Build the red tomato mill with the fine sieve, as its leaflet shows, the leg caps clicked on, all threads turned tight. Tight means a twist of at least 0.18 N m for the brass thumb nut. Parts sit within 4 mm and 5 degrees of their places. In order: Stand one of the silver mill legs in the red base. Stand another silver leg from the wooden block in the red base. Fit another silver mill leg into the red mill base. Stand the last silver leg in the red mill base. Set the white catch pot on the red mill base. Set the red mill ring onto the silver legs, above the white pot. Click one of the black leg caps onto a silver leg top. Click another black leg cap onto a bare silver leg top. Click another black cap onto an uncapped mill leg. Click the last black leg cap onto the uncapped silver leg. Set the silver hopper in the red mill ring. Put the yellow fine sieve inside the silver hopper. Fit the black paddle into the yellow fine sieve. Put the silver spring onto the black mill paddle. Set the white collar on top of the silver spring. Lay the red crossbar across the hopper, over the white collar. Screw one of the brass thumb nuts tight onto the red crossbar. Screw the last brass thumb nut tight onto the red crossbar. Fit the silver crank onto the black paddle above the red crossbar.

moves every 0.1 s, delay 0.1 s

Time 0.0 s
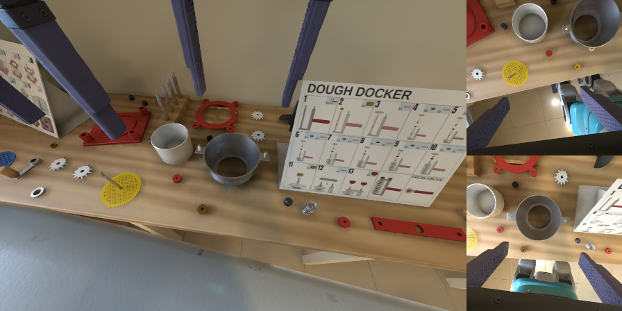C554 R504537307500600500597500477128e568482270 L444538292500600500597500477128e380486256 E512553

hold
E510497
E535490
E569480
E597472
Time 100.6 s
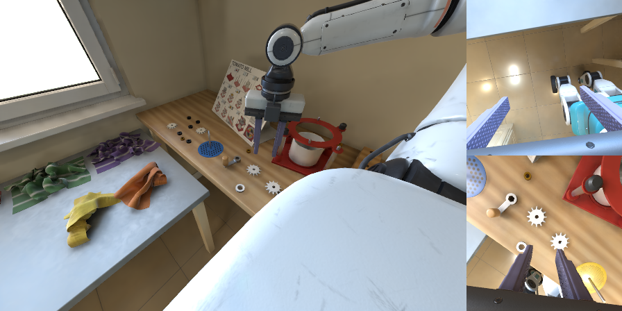C544 R525579338501600500597499475042e595495311 L419542214500600500571500571128e418489139 E454543

B461500500
B456500500
B452500499
B447500499
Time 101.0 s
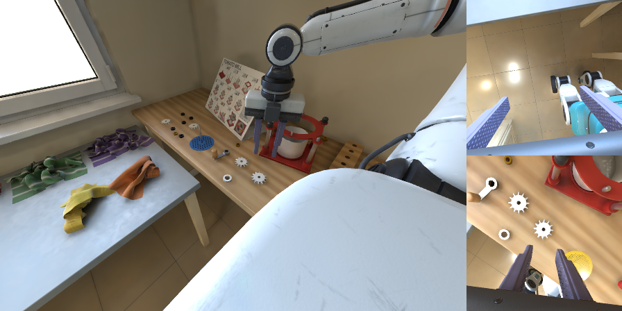C544 R525579338501600500597499474042e595495311 L419542214500600500571500571128e418489139 E454543

B443500499
B439500499
B436500499
B434500499
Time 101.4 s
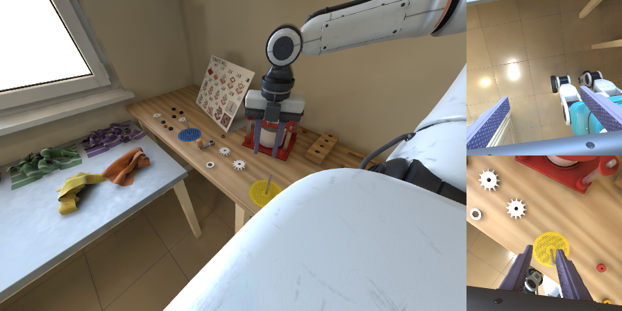C544 R525579338501600500597499474042e596495310 L419542214500600500571500571128e419489138 E454543

B432500499
B430500500
B429500500
B429500499
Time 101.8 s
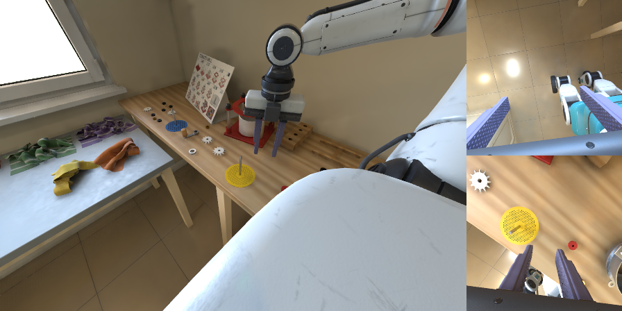C544 R525579338501600500597499474042e596495310 L419542214500600500571500571128e419489138 E454543

B429500499
B429500499
B431500499
B433500499
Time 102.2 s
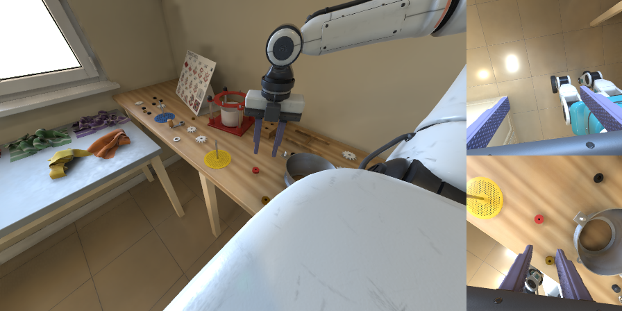C543 R524579338500600500597500475042e596495310 L419541214500600500571500571128e419489138 E454543

B435500499
B438500499
B441500499
B445500499
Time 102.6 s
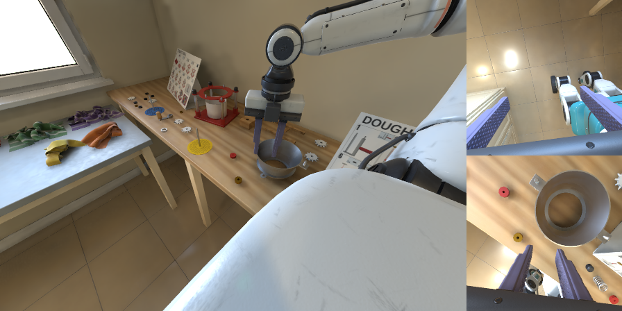C543 R524579338500600500597500475042e595495311 L419541214500600500571500571128e418489139 E454543

B449500499
B454500500
B459500500
B464500499
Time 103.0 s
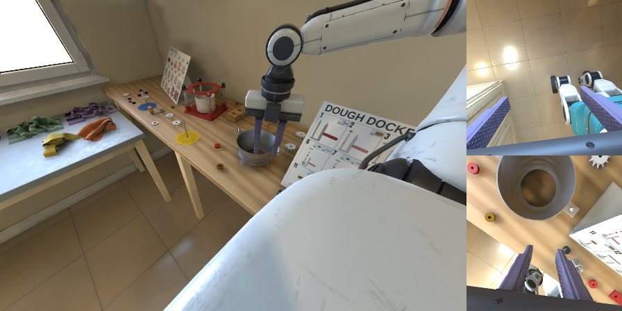C543 R524579338500600500597500475042e594495312 L419541214500600500571500571128e417489139 E454543

B469500499
B475500500
B482500500
B488500500
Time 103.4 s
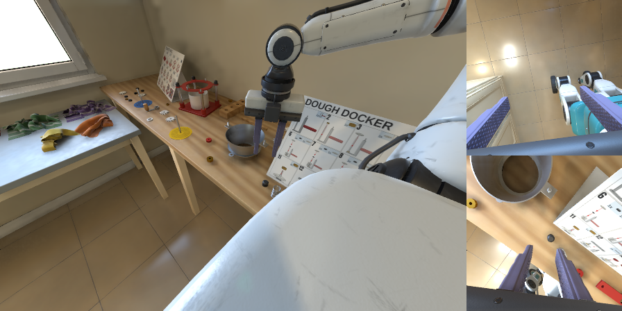C543 R524579338500600500597500475042e593495313 L419541214500600500571500571128e416489140 E454543

B494500500
hold
hold
hold
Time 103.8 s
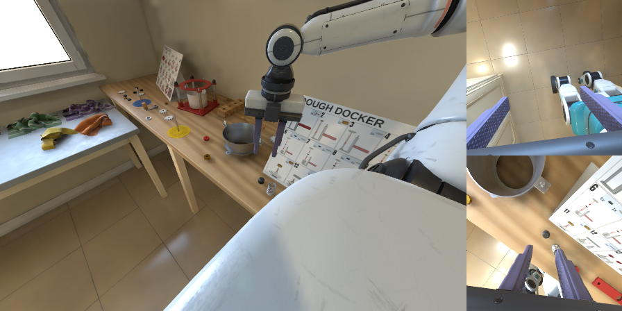C543 R524579338500600500597500475042e593495313 L419541214500600500571500571128e416489141 E454543

hold
R501502500
R503515501
R505530502500499500500
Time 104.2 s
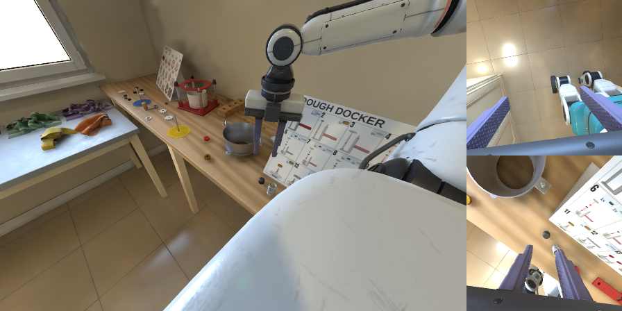C543 R525580338500600500597500474042e593496314 L419542214500600500571500571128e416489141 E454543

R504540501
R503544500500498500500
R501539500
R500530500501499500500
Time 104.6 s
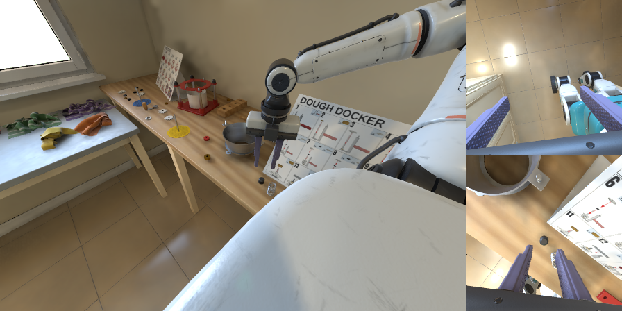C543 R527598338501600499597499477042e592502320 L419541214500600500571500571128e416489141 E454543

R500516500501499501500
hold
R500500500500500500500
hold
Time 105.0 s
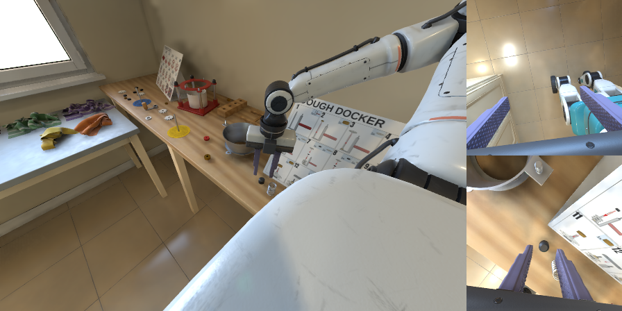C543 R526604338500600500597500478042e592504321 L419541214500600500571500571128e416489141 E454543

hold
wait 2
R500499501
hold
hold
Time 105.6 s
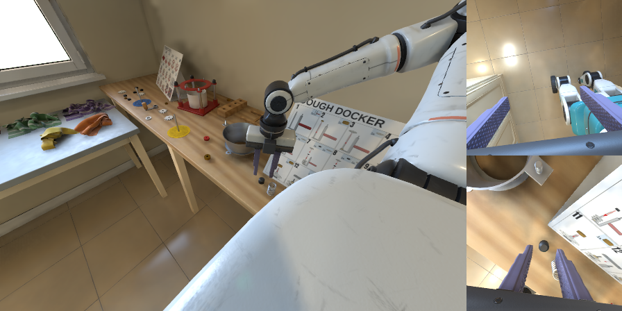C543 R527604339500600500597500477042e592504321 L419542214500600500571500571128e416489141 E454543

hold
R500510500500501500500
R500520500
R500521500500501500500
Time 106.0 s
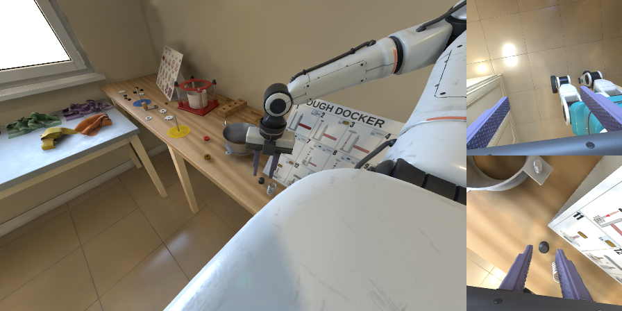C543 R527608339500600500597500477042e591506323 L419542214500600500571500571128e416489141 E454543

R499518500
R499513500
R500509500
R500505500
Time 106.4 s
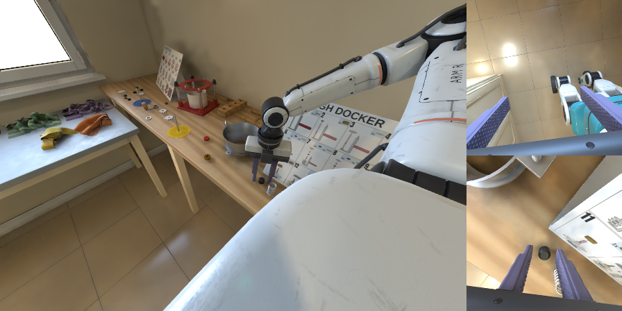C543 R526614339500600500597500476042e590509326 L419541214500600500571500571128e416489141 E454543

hold
R500500500
R500500500500500500460
R500500500500500500460
R500500500500500500460
hold
R500500500500500500460
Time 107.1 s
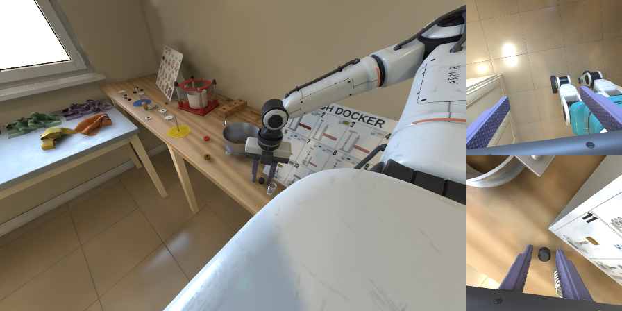C543 R526615339500600500597500476029e590510326 L419541214500600500571500571128e416489141 E454543

hold
hold
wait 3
R500487500500502500500e501488494
R501472502500504500500e503480487
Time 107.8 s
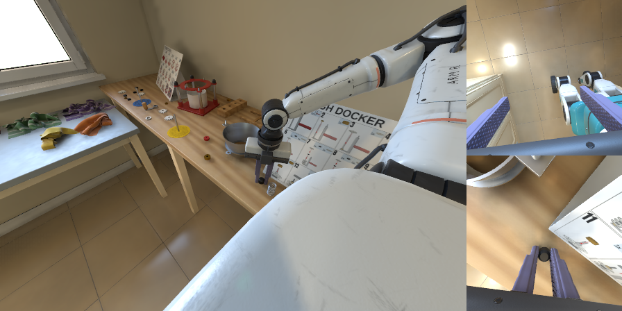C544 R526613339500600500597500475021e590508325 L419541214500600500571500571128e416489140 E454543

R501459507500507500500e505479483
R501452515500511500500e505481483
R502451528500513500500e502484488
R504454539499514500500
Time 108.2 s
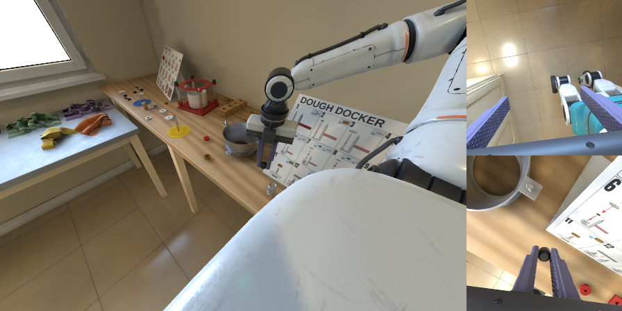C543 R527593346500600501592500461021e592499318 L419541214500600500571500571128e416489141 E454543

R504462548499514499500
R504469554500513499500
R505472557501512500500
R505473557501512500500
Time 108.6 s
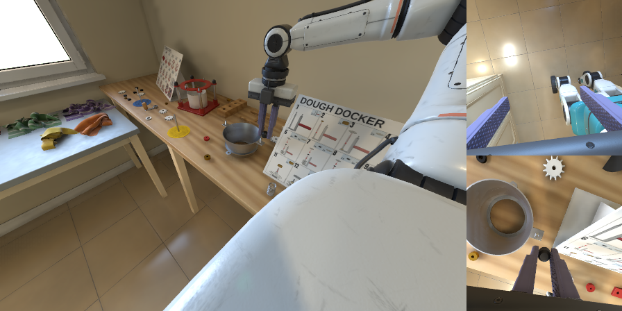C543 R529577369500600499582499443021e586497321 L419542214500600500571500571128e416489141 E454543

R505475554501512500500
R504478549501510500500
R503482540502508499500
R502487530502507499500
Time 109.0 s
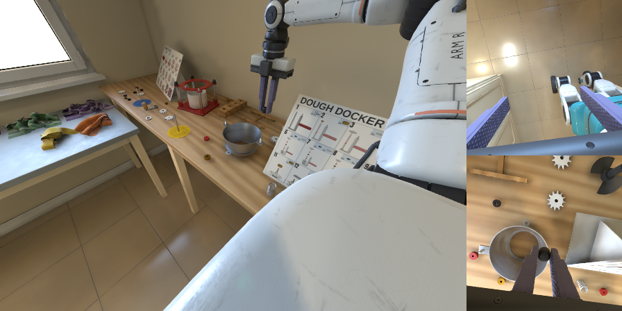C543 R531568389500600499572499431021e573496328 L419542214500600500571500571128e416489140 E454543

R502492517
hold
hold
hold
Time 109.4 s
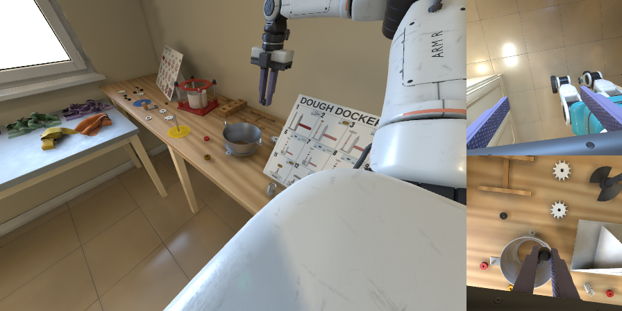C543 R531566394500600500570500429021e570496329 L419542214500600500571500571128e416489141 E454543

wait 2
B503500500
B509500500
B518500501
B528500501
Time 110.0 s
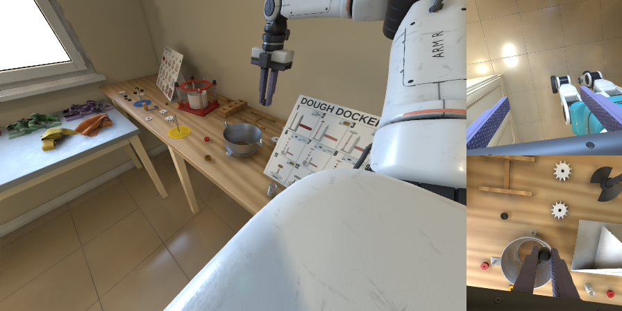C543 R531565394500600501570500429021e569496331 L419542214500600500571500571128e415489142 E454543

B537500501
B545500501
B551500501
B557500502
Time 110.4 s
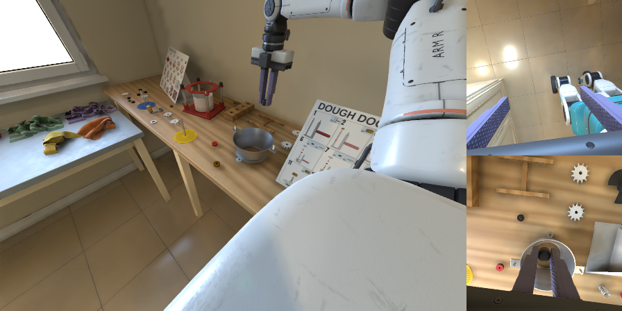C543 R532566394500600500570500429021e568496332 L419542214500600500571500571128e414489143 E454543

B562500502
B565500502
B566500502
B566500502
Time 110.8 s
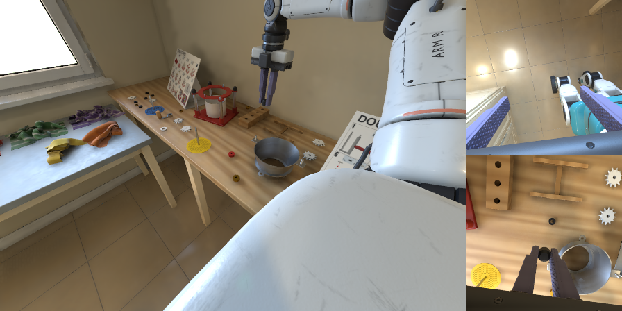C543 R532566394501600500570500429021e568496332 L419542214500600500571500571128e414489143 E454543

B566500502
B563500502
B559500502
B555500501
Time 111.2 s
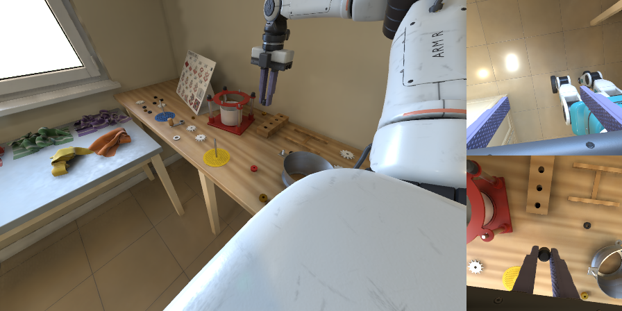C544 R532566394501600500570500428021e568496331 L419542214500600500571500571128e414489142 E454543

B549501501
R500500500 B541501501
B533500501
B524499501
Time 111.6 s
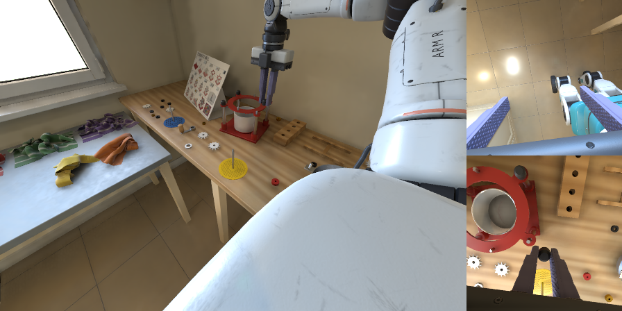C544 R532566394501600500570499428021e569496330 L419542214500600500571500571128e415489141 E454543

R501500499500500501500 B515500501
hold
hold
hold
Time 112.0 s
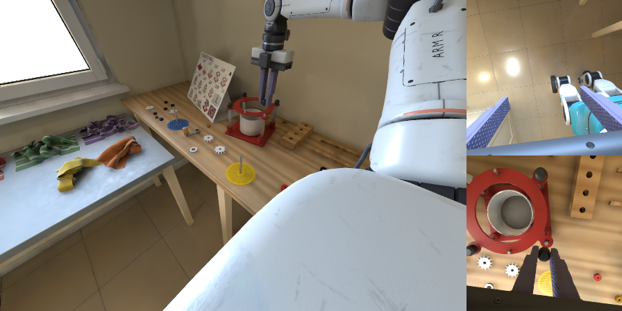C544 R532566394500600500570500428021e571496329 L419542214500600500571500571128e416489140 E454543

hold
hold
hold
hold
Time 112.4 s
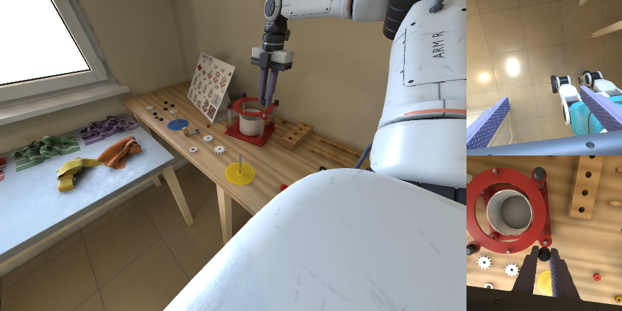C544 R531566394500600500570500428021e571496329 L419542214500600500571500571128e416489140 E454543

R505505501500501500500
R509510502
R510512501500501500500
R508510501500501500500
